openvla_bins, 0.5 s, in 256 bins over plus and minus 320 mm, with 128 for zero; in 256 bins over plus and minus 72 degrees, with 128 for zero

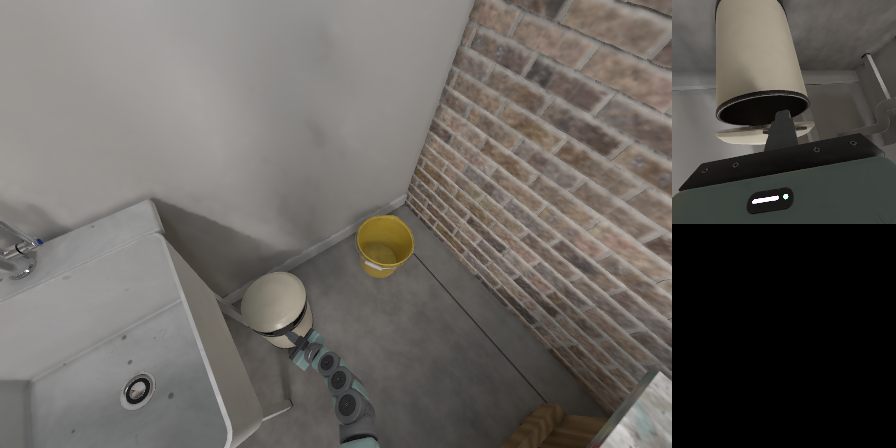R -168 389 951, -65 -9 76, -59 69 -43, 0. Base. Head 0 58. Camera 1414, 0 -53 -85

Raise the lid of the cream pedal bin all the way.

116 87 108 130 126 131 0 128 128 128 128 128
